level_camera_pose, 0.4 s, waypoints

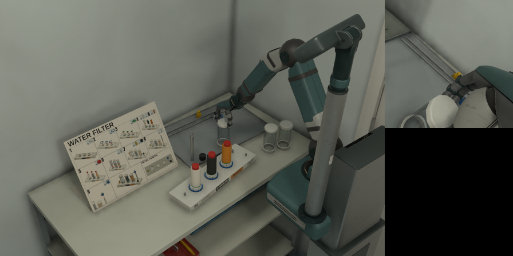R 125 1249 1672, 0 100 0, -57 0 82, 51, tips 15 13 124, 24 79 126, 7 79 125. Base. Camera 1378, -1 61 79, 100 1 0
R531812668500600500443500582051t500500500i500500500m500500500 B500500500

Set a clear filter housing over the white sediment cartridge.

R530800663500600500440500580036t501520497i499489499m500490498
